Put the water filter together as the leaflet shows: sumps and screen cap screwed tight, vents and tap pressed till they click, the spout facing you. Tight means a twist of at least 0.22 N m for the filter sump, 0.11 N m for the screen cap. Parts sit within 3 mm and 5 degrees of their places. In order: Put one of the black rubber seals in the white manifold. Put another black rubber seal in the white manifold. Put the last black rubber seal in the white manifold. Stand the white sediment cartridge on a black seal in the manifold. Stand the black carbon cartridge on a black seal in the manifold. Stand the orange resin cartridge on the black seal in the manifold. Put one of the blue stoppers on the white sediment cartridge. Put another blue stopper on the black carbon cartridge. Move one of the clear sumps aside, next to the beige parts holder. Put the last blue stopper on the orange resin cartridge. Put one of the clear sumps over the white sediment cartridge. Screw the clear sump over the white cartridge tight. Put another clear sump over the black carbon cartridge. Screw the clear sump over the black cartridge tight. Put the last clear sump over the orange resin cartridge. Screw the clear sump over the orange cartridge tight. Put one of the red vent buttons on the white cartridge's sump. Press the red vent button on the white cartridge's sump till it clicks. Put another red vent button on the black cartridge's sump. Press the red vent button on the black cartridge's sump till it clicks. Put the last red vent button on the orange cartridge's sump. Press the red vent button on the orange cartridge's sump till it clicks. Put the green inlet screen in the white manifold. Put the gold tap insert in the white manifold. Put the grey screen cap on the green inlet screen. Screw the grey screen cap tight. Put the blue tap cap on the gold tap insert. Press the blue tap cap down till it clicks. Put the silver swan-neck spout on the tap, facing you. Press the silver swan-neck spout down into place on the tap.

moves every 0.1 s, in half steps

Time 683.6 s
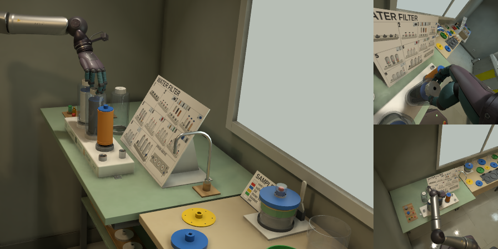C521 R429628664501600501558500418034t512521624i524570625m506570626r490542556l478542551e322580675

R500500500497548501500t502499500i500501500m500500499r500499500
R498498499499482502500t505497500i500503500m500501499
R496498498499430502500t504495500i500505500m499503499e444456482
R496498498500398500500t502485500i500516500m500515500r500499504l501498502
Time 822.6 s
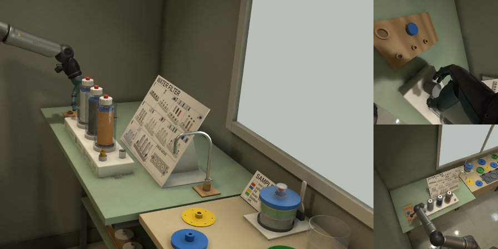C521 R406665709506585448574531560054t515512625i524582625m506580625r490540564l478540558e316579675

R487500491500360500500m500505500l500500501
R489498490501376498500t500512500i500491500m500490500l501499502
R492496494503418499500t500514500i500488500m500488500
R496496498503474499500t500512500i500488500m500488500
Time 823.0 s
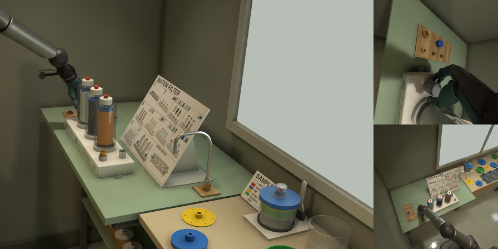C521 R406665708536585461524531592041t515519625i524575626m506574625r490540566l479539560e326561659

R502500501502544501500t500501500i500499500m500499500
R507500504500596500500t500505499i499498499m500500499r500500499l500500499
R510498503500628500500t501513497i499495498m500497498r500500497l500500497
R513494502499640497500t502516496i499492498m500494498
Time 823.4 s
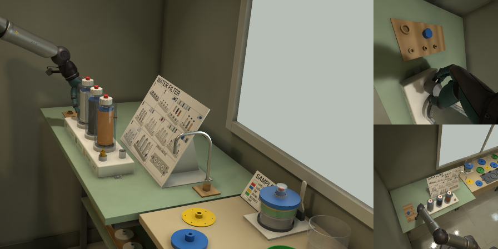C521 R406665708511585449566532568035t515522624i524573625m506571624r490540564l479539558e318571669

R513494500499644497500r500500497l501500497
R514494498499634497500t501512497i499493499l501500499e536614561
R510496498499592497500t500503500i500498500m500499500r500500501l500500501
R504496497498534499500t499499500i500502500m500502500
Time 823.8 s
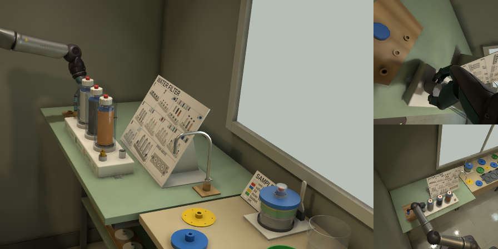C521 R407665709477585453595530509035t515521624i524572625m506570625r491540563l479539557e320589681

R497494501500460500500t500497500i500504500m500505500
R491496500499404502500t500495500i500506500m500507500
R487496498500372500500t500489499i500508500m500511500r500500501l500500501
R485498494500360500500t500490500m500508501r500500502
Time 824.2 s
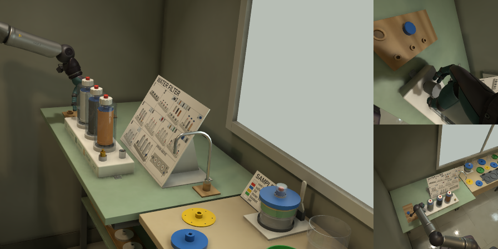C521 R407665709504585448576532556052t515513624i524580625m507580625r491540564l479539558e316580676

R486500493500360500500t500494500i500504500l500500502
R487500491501368498500t500510500i500493500m500494500
R490496493503408499500t500514500i500488500m500488500e566426415
Rt500513500i500488500m500488500e535464453
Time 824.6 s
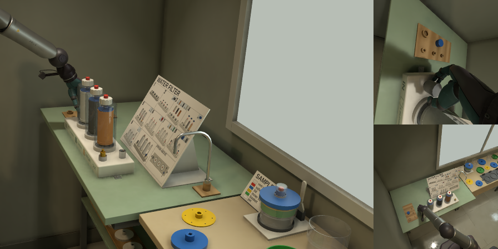C521 R406665708535585461526532591043t515518624i524575625m507576625r491540566l479539560e325561659

Rt500501500i499500500m500499500
Rt501505499i499499499m500501499r500500499l500500499
Rt501512497i499496499m500498498r500500497l501500497
Rt501517496i500493499m499494498
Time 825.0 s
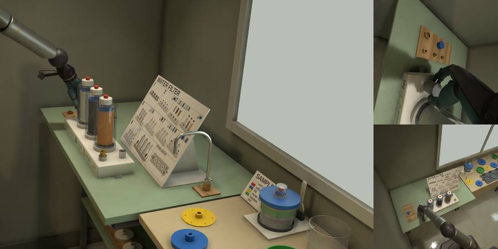C521 R406665708537585463520531593035t515522624i523573625m506571624r491540564l479539558e327560657

Rt501515497i500493499r500500497l501501497
R500498500500508500500t501516497i499490499m500494499r500500497l501500497
R504500502500546500500m500494499l500500498
R507500504500588500500t501517496i499490498r499500497l500500498
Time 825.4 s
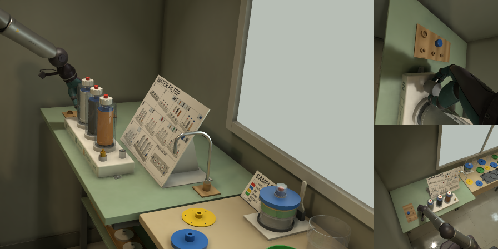C521 R406665708534586461527531591034t515523624i523573625m506570624r491540561l479539555e325562660

R511500505498622499500r499500497l500500498
R513498502498638499500l500501498
R513498500499644497500r500501498l500501498
R513498497499640497500t501514497i499493499m500497499
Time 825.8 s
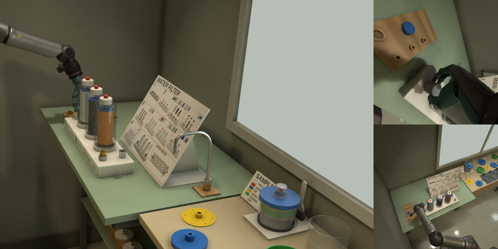C521 R407665709497586449582531547033t515522624i524571625m506569624r490540558l479540552e316581676

R509498496496602498500t500505499i500498500m500499500r500500501l500499500
R504498497498550499500t500499500i500501500m500501500r500499501l500499501
R496498498498476499500t501497500i500503500m500503500e486492497
R491498500500414500500t501495500i500505500m500505500
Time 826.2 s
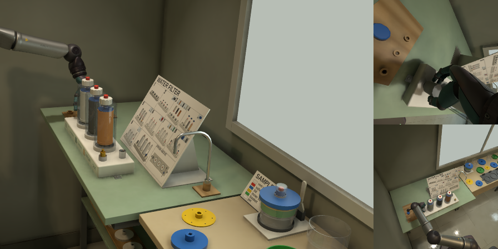C521 R407665709482585451593531519038t515519624i524573625m506571624r490540558l478539553e320589681

R486498497499376502500t501489500i500511500m500512501r500500503l500500503
R487496495500362500500t500491500i500509500
R486500493500358500500m500508500r500500503l501499503
R487500491501364498500t500507500i500496500m501496500r500501505l501500505
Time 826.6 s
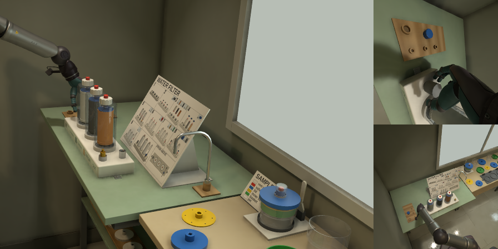C521 R406665709517585450558532575057t515510624i524583625m506582625r490539561l478539556e318571669

R490496493502400496500t500515500i500488500m501488500e569418409
Ri500488500e538460452
R500496500502518501500t500506500i500492500m500493500
R505500503501578503500t500502499i500500499m499500499l500500499
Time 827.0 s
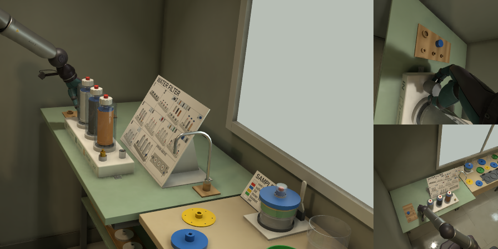C521 R406665708533585460530531590036t515521625i524573626m507571625r490540566l479539560e325561659

R509500505500618500500t501510498i499497499m499498499r500500497l500500497
R512498504499636497500t502517496i499494499m500495498
R513496502499644497500r500500497l501500497
R514496498499644497500i499492499m500494499r500500498
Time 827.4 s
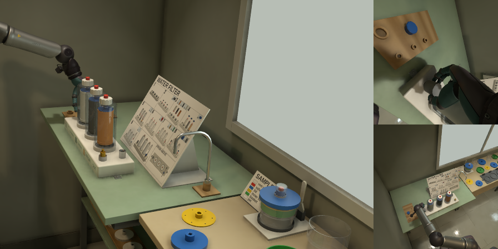C521 R407665708499585448580532550034t515523624i523573625m506570624r490540563l479539557e316580676

R510496498499610497500t500507499i500497500m500498500r500500499l500500499
Rt500499500i500501500m500501500r500500501l499500501
R499496497500490500500t502497500i500504500m500504500e493502501
R494496499499426502500t502496500i500506500m500505500
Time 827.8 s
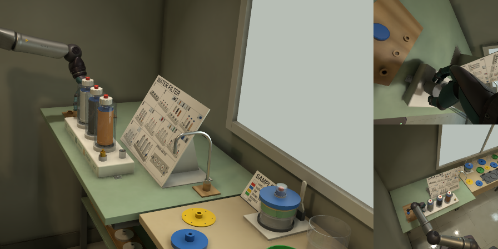C521 R407665709481585452594531517039t515519624i524574625m506572625r490540563l478539557e320590681

R487498498500382500500t501490500i500510500m500511500r500500502l501500501
R484498496500362500500t500489500l501500502
R486500493500360500500t500493500r500500502
R487500491500360500500t500504500i500499500m500499500r500500502l500500502
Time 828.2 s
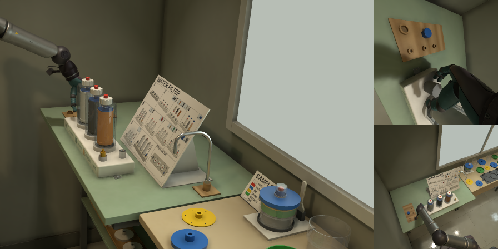C521 R406665709515585450561532573058t515509624i524583625m506582625r490540565l479539559e317572671

R490496493501392498500t500515500i500488500m500489500l500500501
R493494496504436497500i500488500m500489501
R498496499503492499500t500511500i500488500m500489501
R502498501502538501500t500501500i500501500m500501500
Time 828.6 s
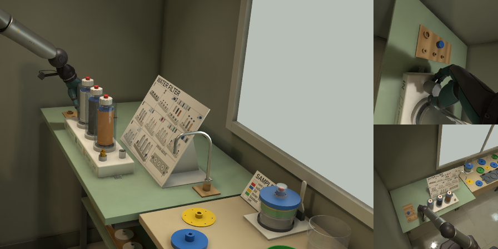C521 R406665708536585462524531592036t515521625i524572626m506570626r490540566l479539560e326561658

R505498503500568500500t501508498i499498499m500500498r500500498l500500498e438560574
R505498503500582500500t502514497i499496499m500498498l501500498
R505496503501566498500t501506499i500497500m500497500r500500499l500500499
R502496501501538498500t501498501i500499501m500500502r500500502l500500501
